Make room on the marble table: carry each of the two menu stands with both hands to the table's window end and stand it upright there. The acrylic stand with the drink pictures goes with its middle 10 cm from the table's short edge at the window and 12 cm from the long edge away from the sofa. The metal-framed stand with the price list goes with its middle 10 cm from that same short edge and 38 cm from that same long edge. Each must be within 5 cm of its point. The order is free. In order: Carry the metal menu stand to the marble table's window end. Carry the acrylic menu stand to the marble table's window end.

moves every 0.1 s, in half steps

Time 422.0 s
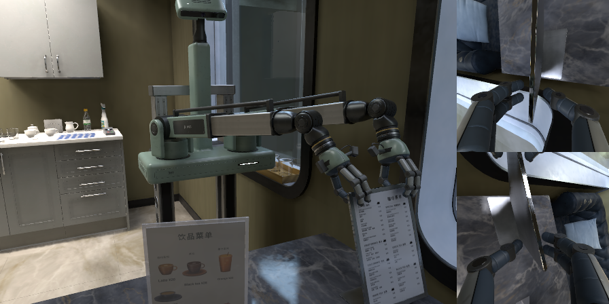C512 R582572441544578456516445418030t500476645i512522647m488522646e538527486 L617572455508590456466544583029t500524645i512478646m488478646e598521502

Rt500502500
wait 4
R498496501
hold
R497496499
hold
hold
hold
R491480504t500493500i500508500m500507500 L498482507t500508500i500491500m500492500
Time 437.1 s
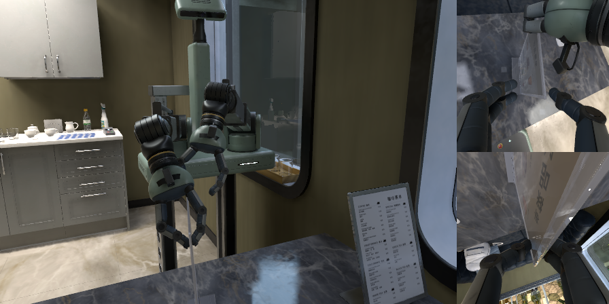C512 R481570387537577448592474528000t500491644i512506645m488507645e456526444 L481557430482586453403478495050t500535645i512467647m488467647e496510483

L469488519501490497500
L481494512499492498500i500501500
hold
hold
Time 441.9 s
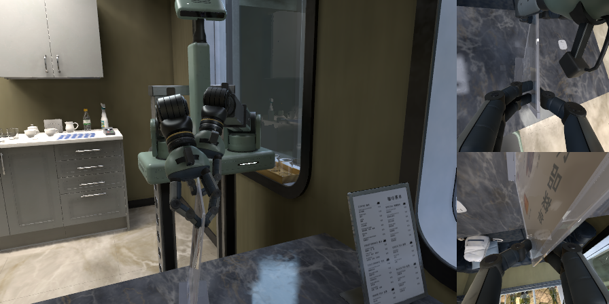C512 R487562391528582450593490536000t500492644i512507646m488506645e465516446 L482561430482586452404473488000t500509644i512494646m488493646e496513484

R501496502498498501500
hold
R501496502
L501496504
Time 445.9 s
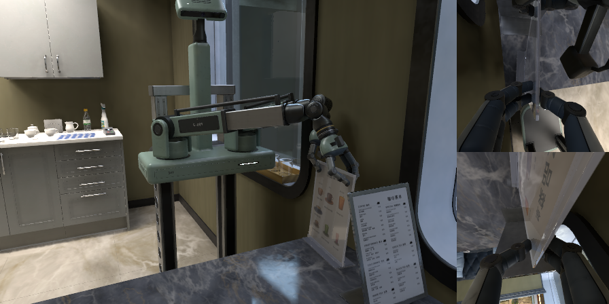C512 R590571480531583454590490543000t500491644i512507646m488506645e550524521 L581572518491590457405479476000t500509644i512494645m488493646e569522562

hold
hold
L500498500
Lt500471481i500522488m500524486
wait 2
R499500498t500526484i500477487m500480489 L499500498500500500500t500474484i500520490m500522488
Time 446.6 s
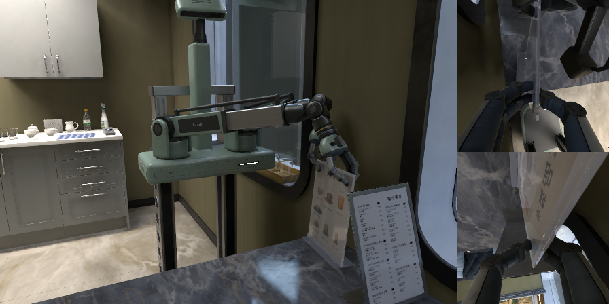C512 R590571480531583454590490542000t500491644i512507646m488506645e550524521 L581571518491590457405479476000t500509644i512494645m488493646e570522563

Rt500512494i500489495m500491496 Lt500487494i500509496m500510495
Rt500499500i500501500m500501500 Lt500501500i500499500m500499500
Rt500498500i500503500m500502500 Lt500503500i500498500m500497500
Rt500496500i500505500m500504500 Lt500504500i500496500m500496500
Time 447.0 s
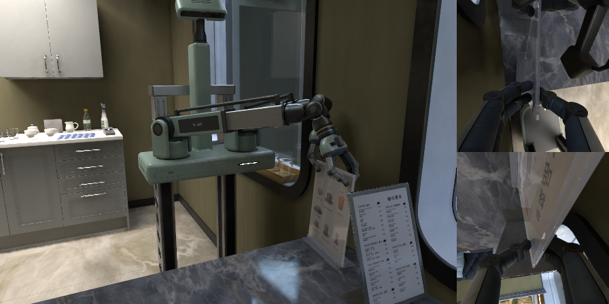C512 R590571480531583454590490542003t500489644i512509646m488508645e550524521 L581572518491590457405479476003t500512645i512492645m488491646e569522563

Rt500490500i500511500m500511500 Lt500510500i500488500m500489500
Rt500488501i500511500m500513501 Lt500511500i500487500
Rt500492501i500508501m500510502 Lt500507501i500490501
Rt500497501
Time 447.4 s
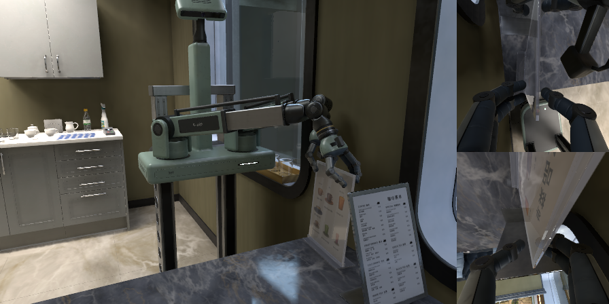C512 R590571480531583454590490542024t500479645i512520646m488520646e550524521 L581572518491590457405479476023t500522645i512481646m488481646e570522562

Rm500501501
Rt500498500i500503500m500503500 Lt500503500i500497500m500496500
R500490504t500486500i500515500m500514500 L497490503t500515500i500485500m500484500
R498480511t500482500i500518500m500517500 L497480508502500499500t500517500i500482500m500482500
R495462519t500485500i500515500m500515500 L497462514t500514500
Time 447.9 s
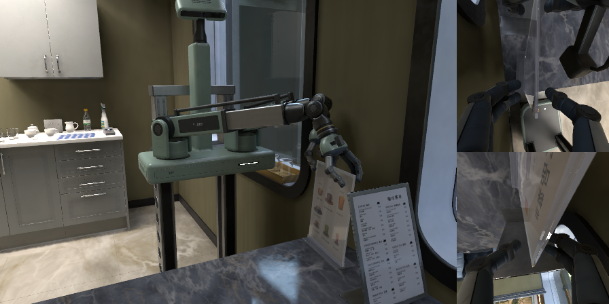C512 R590570481531583454590490543045t500469646i512530647m488530647e550523522 L580570519491590457405479476045t500532646i512470646m488470647e569521563

R493446526 L497444519i500492500
R491428532 L495424526m500497500
R488414535 L493408531501498497500
R485412532 L490406534500498496500
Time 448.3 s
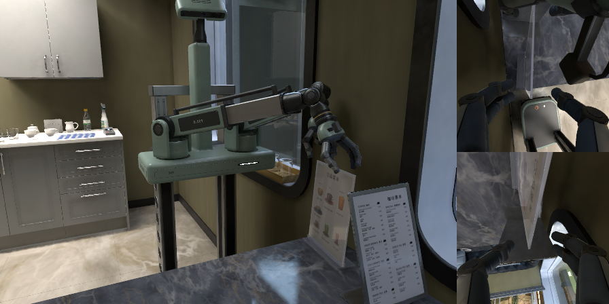C512 R589559486531583454590490543060t500461645i512538647m488538647e549513526 L580558523492590458405480476059t500539646i512462646m488463646e568512566

R485418527502500499500 L489414532502496495500
R486430520 L489428526
R487444516 L489442521501498497500
R491462510 L491462516
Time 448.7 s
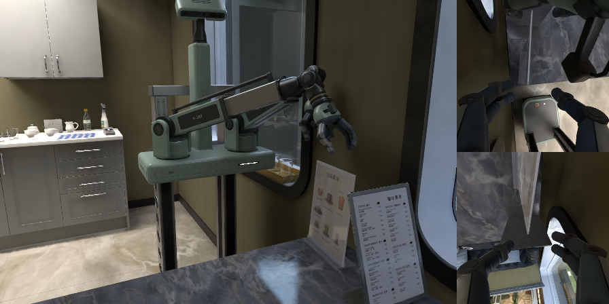C512 R587546491531583455590490542060t500461645i512538647m488538647e547502530 L578545528495591458405483474059t500539646i512462646m488462646e566501570

L495480509
hold
hold
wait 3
R497500499 L499500498
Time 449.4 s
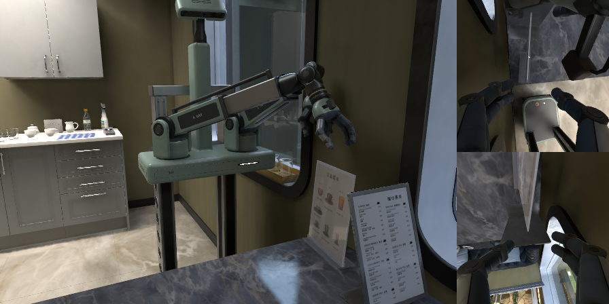C512 R586543491531583455590490542060t500461645i512538647m488538647e546500530 L578542529496591458405483474059t500539646i512462646m488462646e565499570

L499500496
R497500497
hold
R497498499
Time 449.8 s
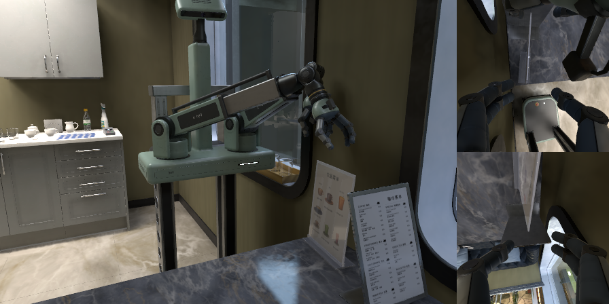C512 R586544491531583455590490542060t500461645i512538647m488538647e546501530 L578542529496591458405483474059t500539646i512462646m488462646e565500570

hold
hold
hold
hold
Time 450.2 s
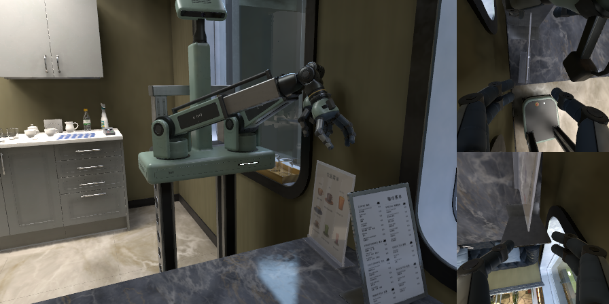C512 R586544491531583455590490542060t500461645i512538647m488538647e546500530 L578542529496591458405483474059t500539646i512462646m488462646e565500570

hold
hold
hold
hold
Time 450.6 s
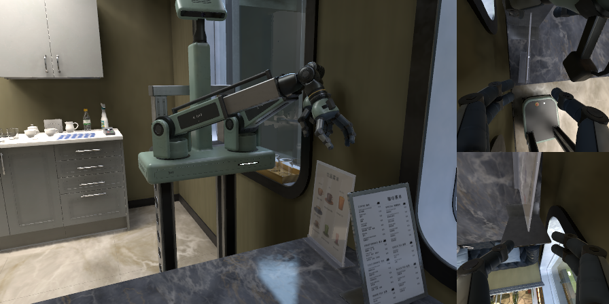C512 R586544491531583455590490542060t500461645i512538647m488538647e546500530 L578542529496591458405483474059t500539646i512462646m488462646e565500570

done
